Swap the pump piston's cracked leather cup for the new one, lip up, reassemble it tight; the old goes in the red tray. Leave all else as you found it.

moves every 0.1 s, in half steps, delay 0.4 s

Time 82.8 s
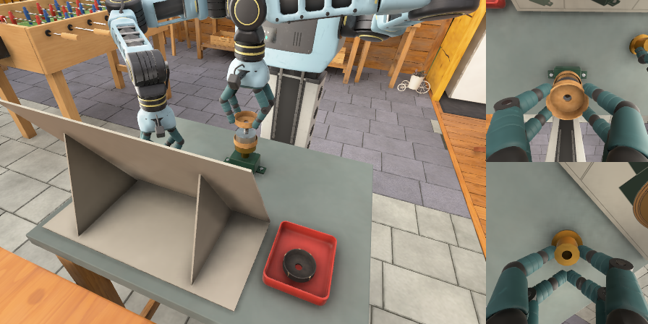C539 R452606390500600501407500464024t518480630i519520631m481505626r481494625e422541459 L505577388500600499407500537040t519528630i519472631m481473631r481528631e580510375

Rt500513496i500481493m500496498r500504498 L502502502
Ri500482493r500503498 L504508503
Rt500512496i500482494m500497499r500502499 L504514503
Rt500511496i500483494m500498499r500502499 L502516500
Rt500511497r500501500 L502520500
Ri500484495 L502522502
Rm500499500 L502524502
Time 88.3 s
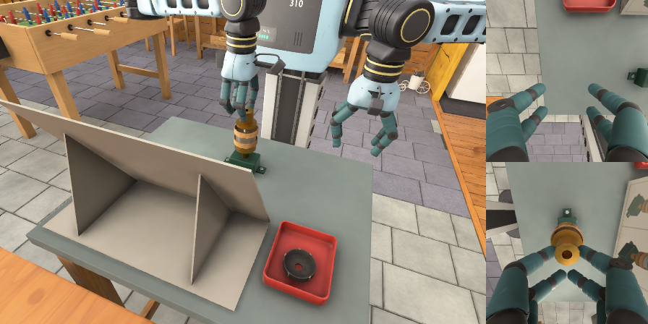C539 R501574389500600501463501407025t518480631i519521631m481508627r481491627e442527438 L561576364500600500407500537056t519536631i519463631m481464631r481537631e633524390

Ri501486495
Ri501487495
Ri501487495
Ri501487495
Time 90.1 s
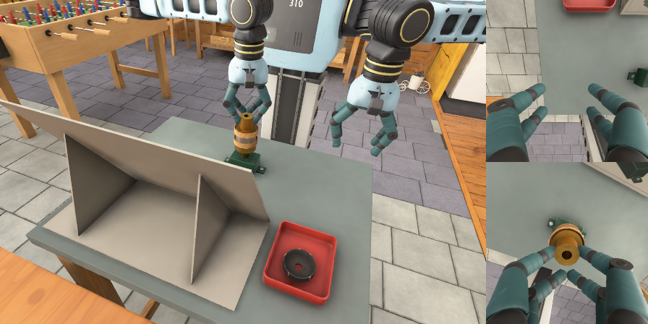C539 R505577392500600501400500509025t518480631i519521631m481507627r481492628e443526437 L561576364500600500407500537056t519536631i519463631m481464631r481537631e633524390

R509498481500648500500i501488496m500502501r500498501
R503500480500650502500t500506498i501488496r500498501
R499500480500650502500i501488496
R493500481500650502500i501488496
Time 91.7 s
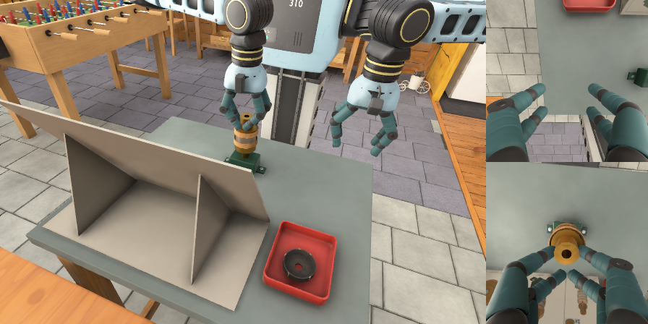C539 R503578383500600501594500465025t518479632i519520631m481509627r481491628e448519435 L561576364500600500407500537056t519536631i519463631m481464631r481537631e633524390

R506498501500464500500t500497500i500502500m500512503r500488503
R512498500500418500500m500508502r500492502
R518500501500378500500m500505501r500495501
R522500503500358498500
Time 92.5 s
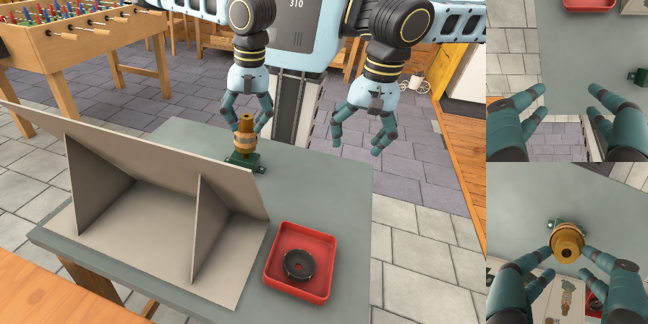C539 R506578383500600501599500516039t518472631i519527631m481525631r481475631e449521434 L561576364500600500407500537056t519536631i519463631m481464631r481537631e633524390

R508500524498348500500r500499500
R504498527500348500500
R498498526500348500500
R494500525500348498500
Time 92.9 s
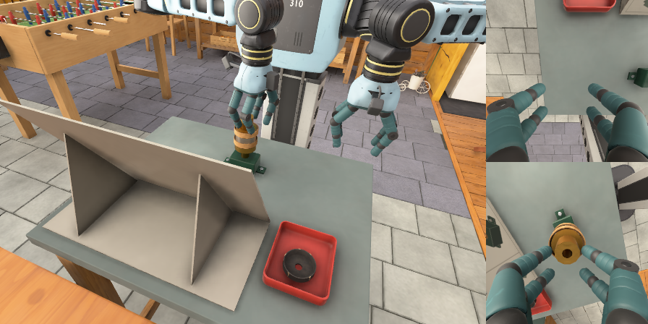C539 R509578385500600501559499581039t518473631i519527631m481526631r481474631e450522434 L561576364500600500407500537056t519536631i519463631m481464631r481537631e633524390

R488500524500348498500
R484500522500348498500
R481498517500348500500
R478498513500348500500e482504511
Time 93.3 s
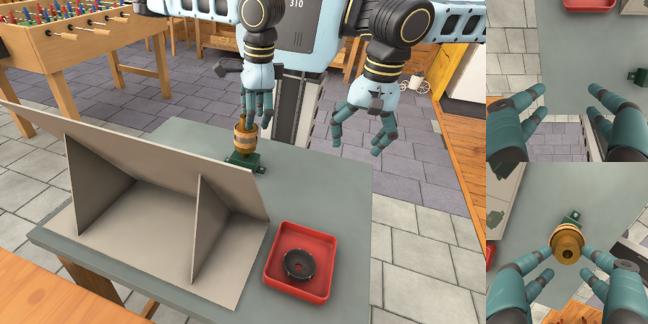C539 R509578389500600501464499593039t518473631i519527631m481527631r481473631e448524434 L561576364500600500407500537056t519536631i519463631m481464631r481537631e633524390

R476498508500348500500e484506510
R475500502500348498500e484506510
R476500496500346498500
R477500492500346498500
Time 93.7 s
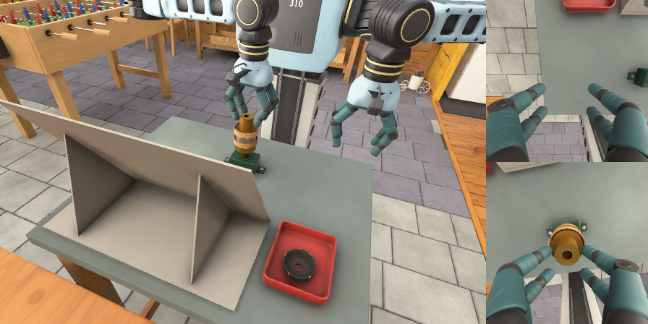C539 R506578392500600501405500530039t518473631i519527631m481527631r481473631e444526436 L561576364500600500407500537056t519536631i519463631m481464631r481537631e633524390

R480498489500348500500
R484500485500348500500
R489500480500348500500
R495500479500348498500
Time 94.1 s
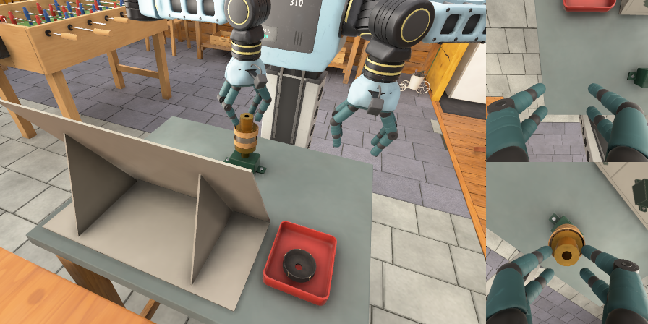C539 R503578391500600501417501444039t518473631i519527631m481527631r481473631e442527438 L561576364500600500407500537056t519536631i519463631m481464631r481537631e633523390

R500498478500348498500t500510500i500490500m500495500r500510500
R505498481498348498500
R506498485498374500500t501505500i500495500r500504500
R504500490498422500500t500499499i500496500m500495500r500504500
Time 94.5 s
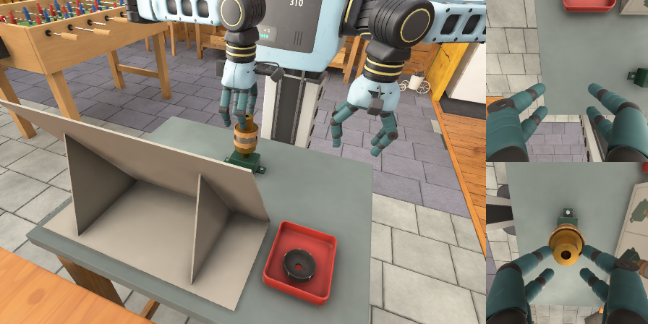C539 R501578388500600501480501402039t518473631i519527631m481527631r481473631e442528437 L561576364500600500407500537056t519536631i519463631m481464631r481537631e633523390

R501500496500464500500i500500499m500496500
Rm500496500
Rt500510498i500489497m500491497r500509497
Rt500519494i500476491m500480491r500520491
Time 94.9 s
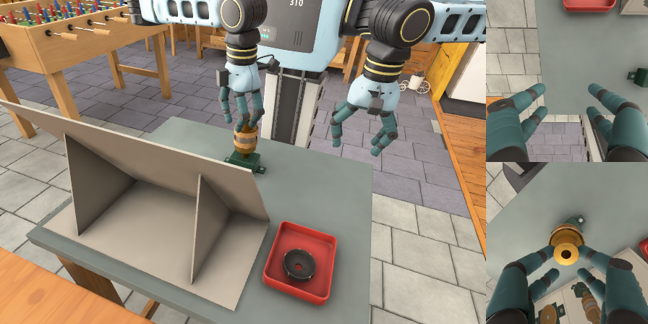C539 R501578385500600501561501421028t519477632i519521631m481522631r481480631e445529436 L561576364500600500407500537056t519536631i519463631m481464631r481537631e633523390

R499498504500502500500t500525490i500466483m500471484r500529484
R499498504500508500500t500522491i500468484m500479488r500522488
R497498506500522500500t500521492i500470486m500487494r500513493
R496498512500562500500t500519493i500473488m500490495r500510495
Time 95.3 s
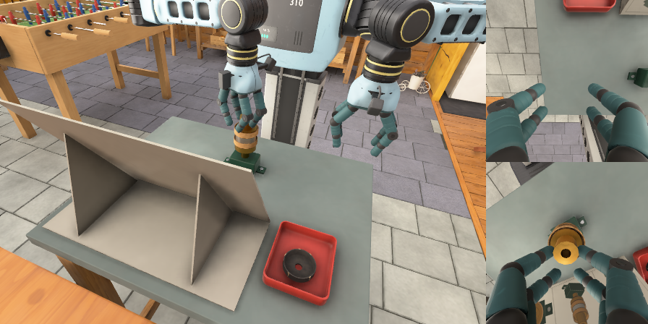C539 R501578384500600501565501424025t518478631i519520631m481512628r481489628e445529436 L561576364500600500407500537056t519536631i519463631m481464631r481537631e633523390

R493498519500606502500t500518494i500475489m500491496r500509496
R494498523500636502500t501517495i500476490m500492497r500508497
R498498526500648502500t501516495i500477491m500494498r500507497
R504498525500652500500t501515495i500478491r500506497
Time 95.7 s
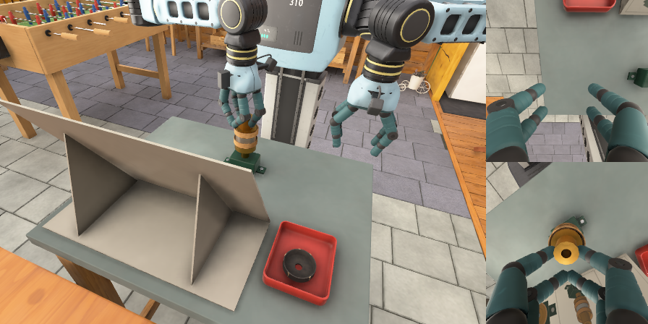C539 R501578385500600501559501419024t518479631i519519631m481506626r481495626e445529436 L561576364500600500407500537056t519536631i519463631m481464631r481537631e633523390

R510500524500652500500i499479492m500495498r500505498
R515500521500652500500t500514496i499481493m500496498r500504498
R520498517500652500500t500513496i499482493m500497498r500503498e504486499
R522498512500654500500i499482494m500498499r500502499
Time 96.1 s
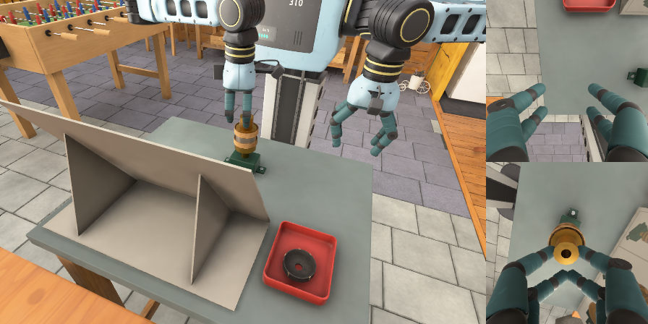C539 R500578389500600501476501403024t518479631i519519631m481507627r481495627e442529437 L561576364500600500407500537056t519536631i519463631m481464631r481537631e633523390

R523500508500654502500t501512496i499483494
R524500502500652502500i499483494m500498499r500502499
R525500498500652502500i499483494
R522500491500652500500t500511497i499483494
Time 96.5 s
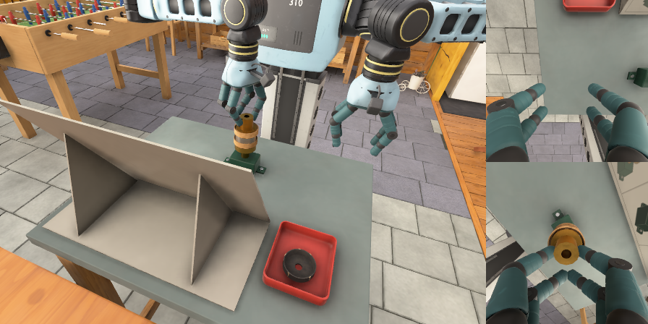C539 R503578392500600501409500458024t518479631i519520631m481507627r481494627e442527438 L561576365500600500407500537056t519536631i519463631m481464631r481537631e633524390

R520500487498652500500
R515500482498652500500
R511500480500652502500
R505500479500654500500
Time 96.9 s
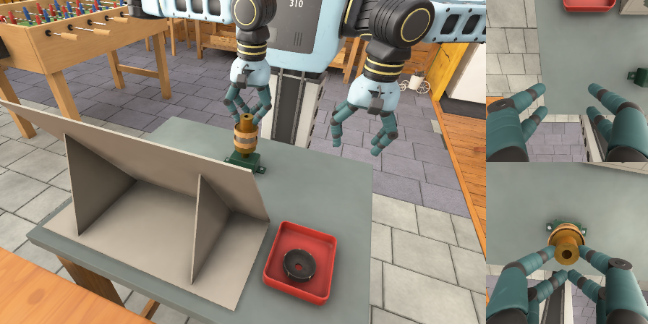C539 R507578392500600501410499544024t519480631i519520631m481507627r481494627e445525436 L561576364500600500407500537056t519536631i519463631m481464631r481537631e633524390

R501500478500652502500i499483494m500499500r500501500
R496500477498652502500t501509498i499483494
R491500478500652502500i499483494
R487500482498652500500t501508498i499484495m500500499r500501500
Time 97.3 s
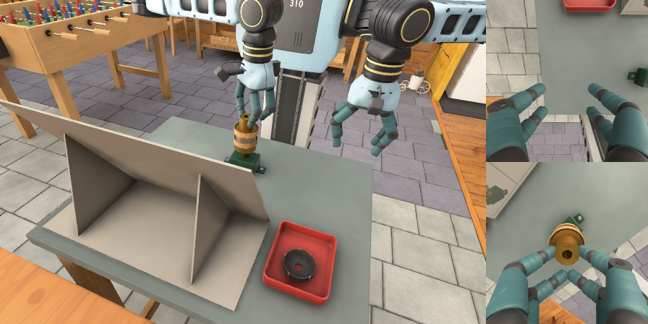C539 R510578389500600501478499598024t518480631i519521631m481507627r481494627e448524434 L561576364500600500407500537056t519536631i519463631m481464631r481537631e633524390

R482500485500652500500i499484495m500501500r500499500
R477500490500652500500t500507497i499485495
R477500494500652502500t500507498i499486496m500502501r500498501
R476500500500652502500i499486496
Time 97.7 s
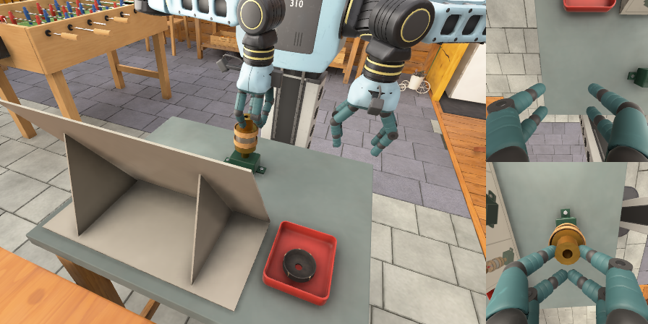C539 R509578385500600501562499578025t519480631i519521631m481508627r481494627e450522434 L561576364500600500407500537056t519536631i519463631m481464631r481537631e633524390

R477500504500644502500t500506499i499489497m500501500r500499500
R483500505500602500500t500502499i500496499m500499499r500501499
R491498505500554500500t500499500i500502500m500500499r500500499
Rt500497500i500504500m500503500r500497500
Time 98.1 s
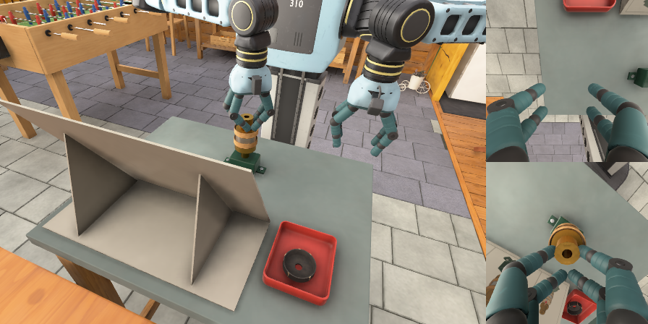C539 R506578383500600501599500512025t519480631i519521631m481509627r481492628e449521434 L561576364500600500407500537056t519536631i519463631m481464631r481537631e633524390

R500500502500502500500t500495500i500505500m500505501r500495501
R500500502500494500500t500493500i500506500m500513503r500486503
R502500502498482500500t500496500i500503500m500513503r500485503
R508498501498442500500t500499500m500512503r500487503
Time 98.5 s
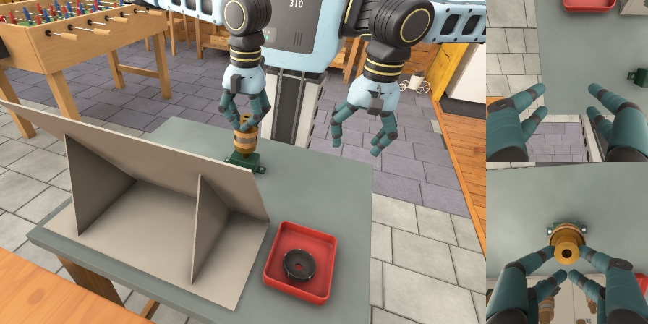C539 R503578383500600501591500457029t519478631i519522632m481510627r481492627e447519436 L561576364500600500407500537056t519536631i519463631m481464631r481537631e633524390

R516498501498398500500
R522498501500366500500m500504501r500495501
R523500506500352500500
R520500511500348500500
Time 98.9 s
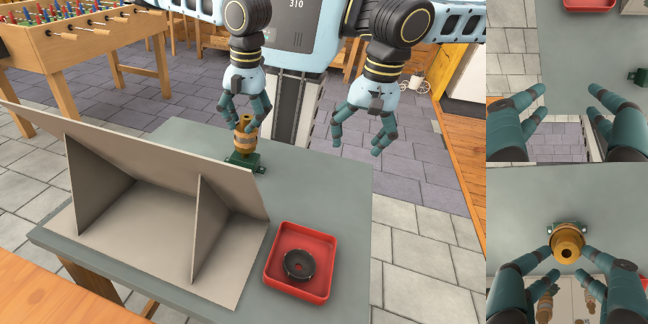C539 R503578383500600501593500463039t519472631i519527632m481521630r481480630e447520436 L561576364500600500407500537056t519536631i519463631m481464631r481537631e633524390

R520500515500348498500m500501500
R515498521500348498500
R512498524500348498500
R506498525500348500500
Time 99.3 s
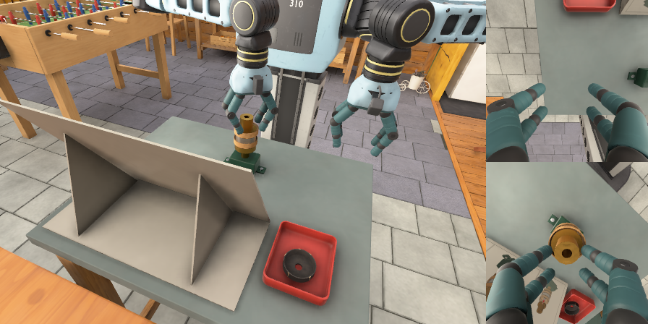C539 R507578383500600501593500537038t519473631i519527632m481526631r481474631e449521434 L561576364500600500407500537056t519536631i519463631m481464631r481537631e633524390

R502498527498348500500
R496500526500348498500
R492500525500348498500
R486500522500348498500
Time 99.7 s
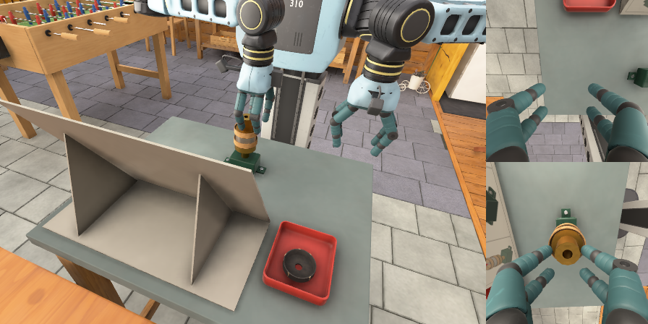C539 R509578386500600501529499596038t519473631i519527632m481526631r481473631e450523434 L561576364500600500407500537056t519536631i519463631m481464631r481537631e633524390

R481498519500348500500
R477498515500348500500
R476500510500348500500
R477500506500348498500
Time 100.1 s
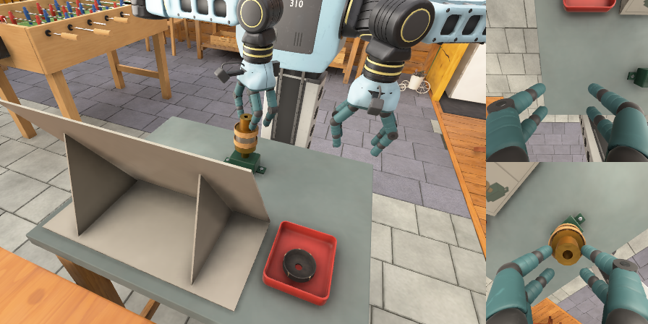C539 R509578390500600501444499583038t519473631i519527632m481526631r481473631e447525435 L561576364500600500407500537056t519536631i519463631m481464631r481537631e633524390

R476500500500348498500e487506508
R477498494500346498500e491500507
R477500490500346500500 Le498492500
R482500487500348500500
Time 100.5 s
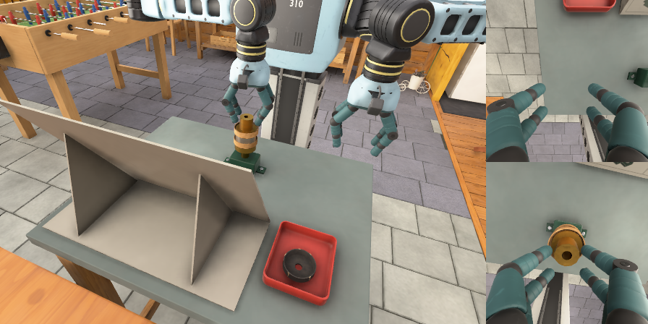C539 R505578392500600501400500508038t519473631i519527632m481526631r481473631e444527436 L561576364500600500407500537056t519536631i519463631m481464631r481537631e633524390

R486498484500348500500
R493498481500348498500
R497500479500348498500t500505500i500494500m500495500r500505500
R501500478500348498500
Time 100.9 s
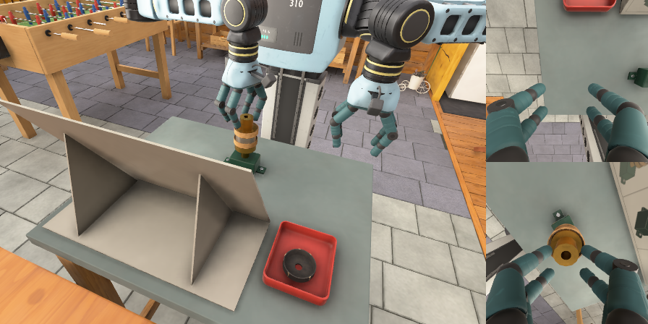C539 R502578391500600501432501427038t519473631i519527632m481526631r481473631e442527438 L561576364500600500407500537056t519536631i519463631m481464631r481537631e633524390

R505500481498356498500t500505500i500494500r500505500
R506498487498396500500t500505500i500494500m500495500r500505500
R503498494498444500500t500501500m500495500r500505500
Rt500502499i500497499m500499500r500501500
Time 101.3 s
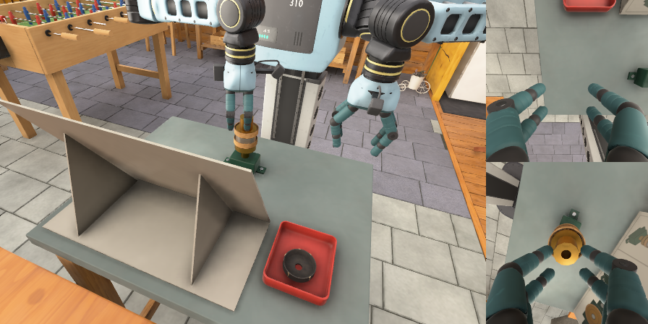C539 R500578386500600501524501403031t519476631i519523632m481524631r481476631e443529437 L561576364500600500407500537056t519536631i519463631m481464631r481537631e633523390

Rt500510497i500485495m500489497r500512496
Rt500517494i500475489m500480491r500521491
Rt500513496i500481493m500486495r500514494
R499498504500504500500t500509497i500487495m500498499r500502499
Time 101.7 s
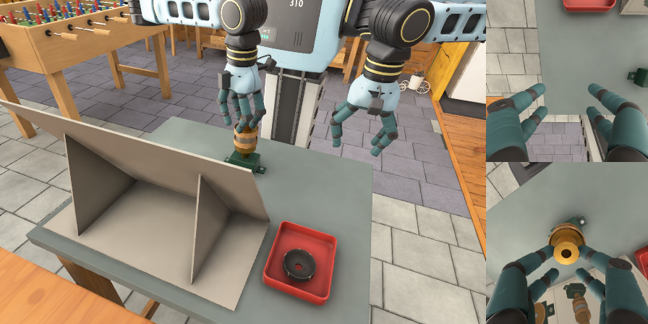C539 R501578384500600501564501423028t519477632i519521632m481519631r481481631e445529436 L561576364500600500407500537056t519536631i519463631m481464631r481537631e633523390

R499498504500512500500t500508498i500488496m500504502r500496502
R497498508500540500500t500507498i500489496m500505502r500496502
R494498515500584500500r500497501
R495498521500622500500
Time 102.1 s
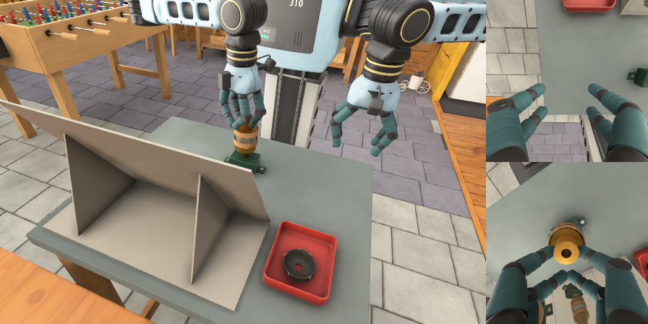C539 R501578384500600501565500424026t519478631i519520631m481507626r481494626e445529436 L561576364500600500407500537056t519536631i519463631m481464631r481537631e633523390

R496498526500644500500t500508498i500488496m500500499r500500499
R500498526500650500500t500510497i500486495m500497499r500503499
R506498525500652502500t500512496i500483493m500494497r500506497
R510498524500652502500t500513496i500480493m500492497r500508497
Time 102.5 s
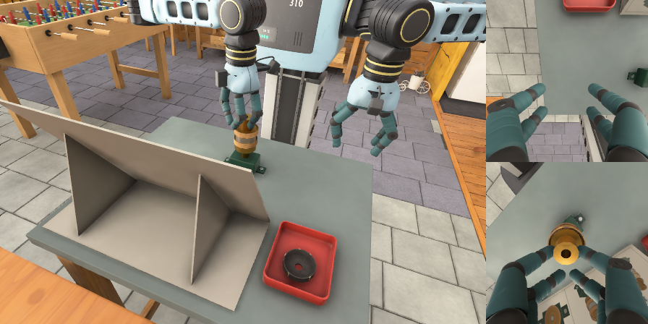C539 R501578386500600501530501405026t519478631i519520631m481511628r481490628e443529437 L561576364500600500407500537056t519536631i519463631m481464631r481537631e633523390

R515498521500654500500t500514495i500478491m500492496r500508496
R520498517500654500500t500515495i500477491m500493497r500507497
R522498512500654500500t500514495i500478491m500494497r500505498
R523498508500652500500m500495498
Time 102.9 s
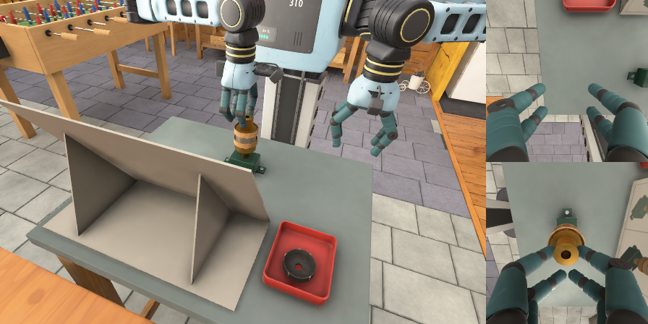C539 R501578390500600500455500411025t519479631i519520631m481508627r481493627e442528438 L561576364500600500407500537056t519536631i519463631m481464631r481537631e633523390

R524498502500652500500
R523498496500652500500t501513496i500479492m500496498r500504498e520484489
R522498491500652502500e522484487
R519498485500652502500
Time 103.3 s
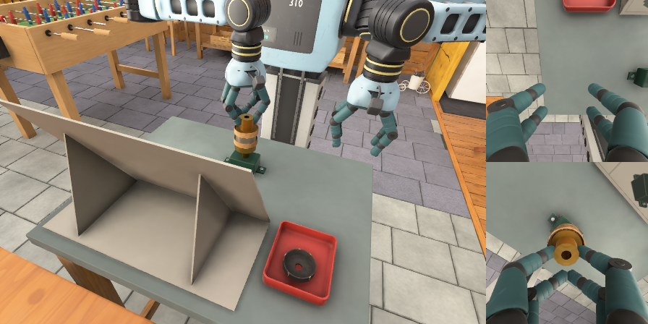C539 R504578392500600501402500479024t518479631i519520631m481507626r481494626e443527437 L561576364500600500407500537056t519536631i519463631m481464631r481537631e633523390

R515498482500652502500
R509498479498652502500t500511497i500480492m500497499r500503499
R505498479498652502500r500502499
R500500478498652502500t500510497
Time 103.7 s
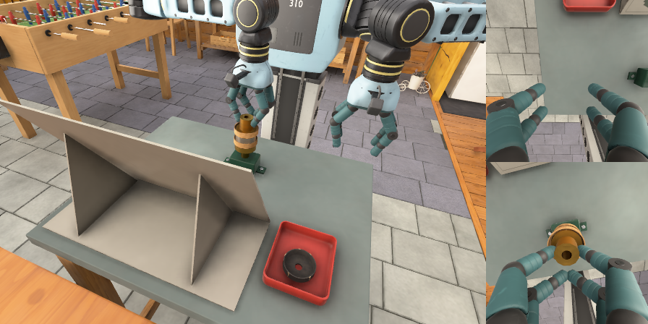C539 R508578391500600501422499563024t519480630i519520631m481507626r481494626e445526436 L561576364500600500407500537056t519536631i519463631m481464631r481537631e633523390

R494500477498652500500i500481492m500498499
R489498480498652500500t500509497i500481493r500501499
R485498481500652502500i500482493m500499499
R480498487500652502500
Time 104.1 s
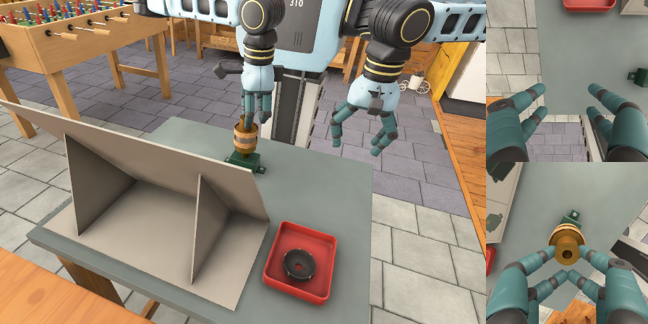C539 R510578387500600501511499599024t519480631i519521632m481507627r481494626e449524434 L561576364500600500407500537056t519536631i519463631m481464631r481537631e633523390

R477498490500652502500
R476498496500652502500i500481492m500498499
R476498500500652500500
R479498503500626500500t500505499i500490497m500499500
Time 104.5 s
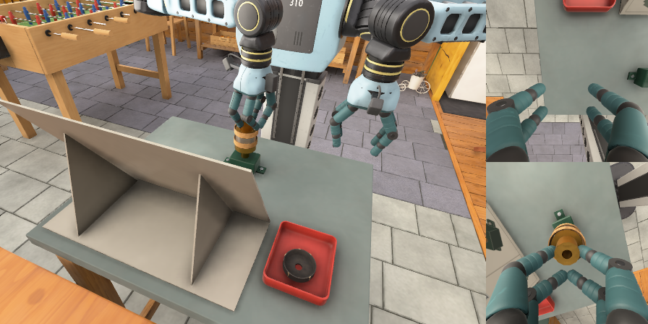C539 R508579384500600501578499563025t519480631i519521631m481507627r481493626e450523434 L561576364500600500407500537056t519536631i519463631m481464631r481537631e633523390

R485498504500578500500t500501500i500501500m500501500r500500501
Rt500499500i500503500m500502500r500498500
Rt500497499i500505500m500504500r500496500
R499500504500498500500t500494500i500507500m500511502r500488502
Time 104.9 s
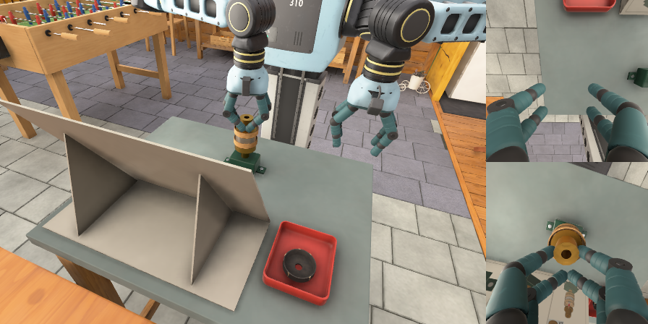C539 R504579383500600501598500480025t519479631i519520631m481507626r481494626e449521435 L561576364500600500407500537056t519536631i519463631m481464631r481537631e633523390

R501500504500492500500t500493500i500505500m500514503r500485503
R506500503500464500500t500498501i500503500m500513504r500486504
R512498500498418500500m500509503r500490503
R518498501498378500500t500502500m500506502r500494502
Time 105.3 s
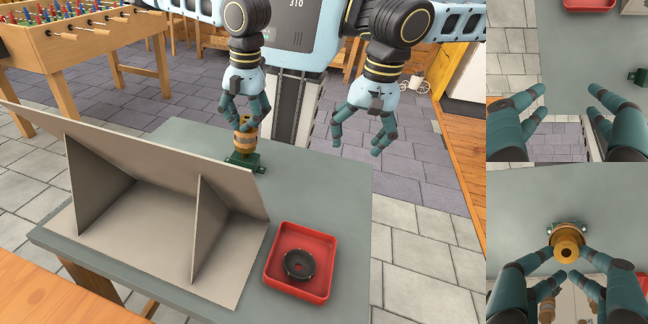C539 R503579383500600501590500457031t519476631i519523631m481510627r481491626e447520435 L561576364500600500407500537056t519536631i519463631m481464631r481537631e633523390

R522498503498356500500r500496501
R523500510500350500500
R520500513500348500500
R519500519500348498500m500501500
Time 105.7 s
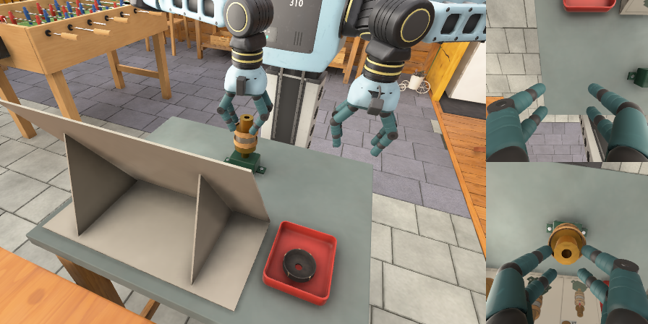C539 R504579383500600501599500484038t519473631i519527631m481524631r481476630e448521435 L561576364500600500407500537056t519536631i519463631m481464631r481537631e633523390

R515498521500348498500
R508498524500348498500
R504498527500348500500
R498500528500348500500
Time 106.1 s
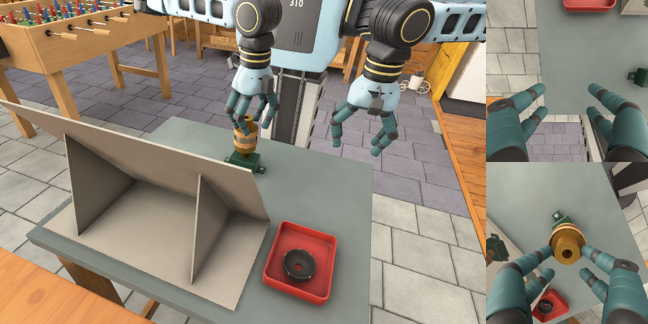C539 R508579384500600501575500566037t519474631i519527631m481526631r481474631e450523434 L561576364500600500407500537056t519536631i519463631m481464631r481537631e633523390

R494500527500348498500
R488498522500348498500
R483498520500348498500
R481498517500348498500
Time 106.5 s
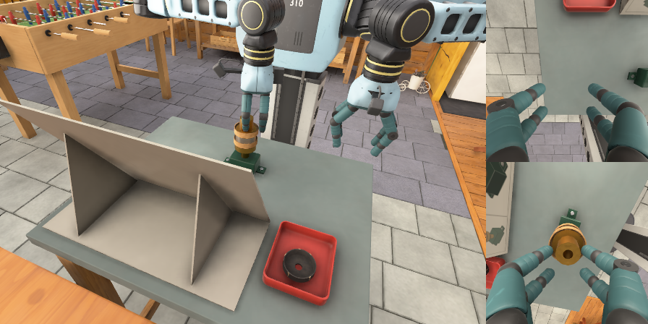C539 R510579388500600501485499599037t519474631i519527631m481527631r481474631e449525434 L561576364500600500407500537056t519536631i519463631m481464631r481537631e633523390

R478500513500348498500
R476500508500348498500
R475500502498348500500
R476498498498348500500
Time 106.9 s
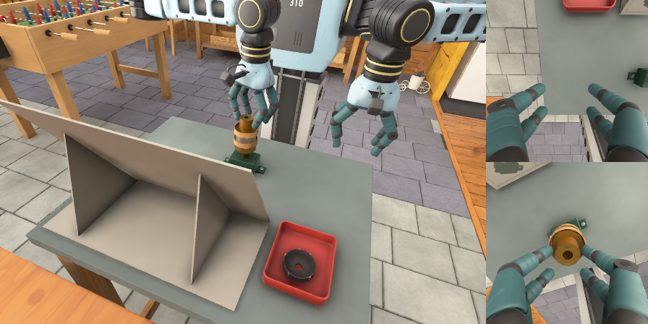C539 R507578391500600501414500550037t519474631i519527631m481527631r481474631e445526436 L561576364500600500407500537056t519536631i519463631m481464631r481537631e633523390

R477500492500346500500
R480500489500348500500
R484500483500348498500
R489498480500348498500
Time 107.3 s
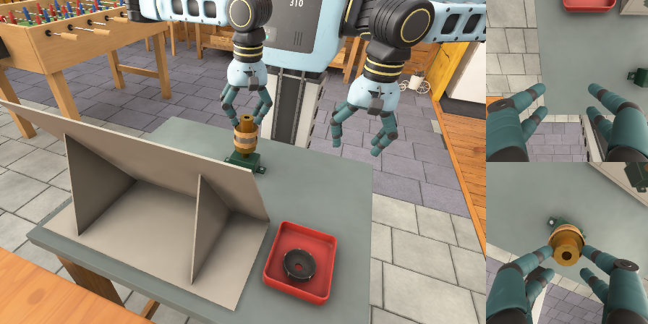C539 R504579392500600501403500475037t519474631i519527631m481527631r481474631e443528437 L561576364500600500407500537056t519536631i519463631m481464631r481537631e633523390

R495498479500346498500
R499498480500348500500t500505500i500495500m500495500r500505500
R505500481498348500500
R506500485498374500500t500505500i500495500m500495500
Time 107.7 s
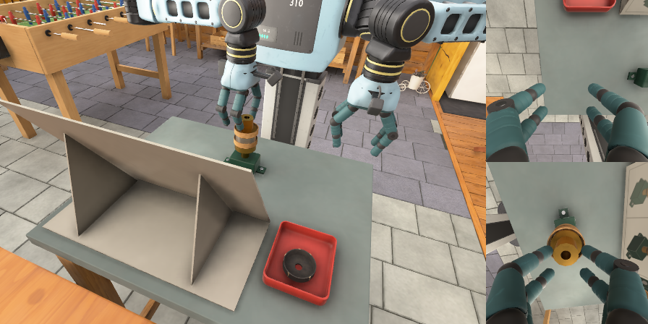C539 R501579389500600501459501409037t519474631i519527631m481527631r481474631e442529438 L561576364500600500407500537056t519536631i519463631m481464631r481537631e633523390

R504500490500422500500t500501500i500495500m500495500r500505500
R501498496500464500500t500500499i500495500m500495500r500505500
Rt500502500i500498500m500499500r500501500
Rt500511497i500487496m500488496r500512496
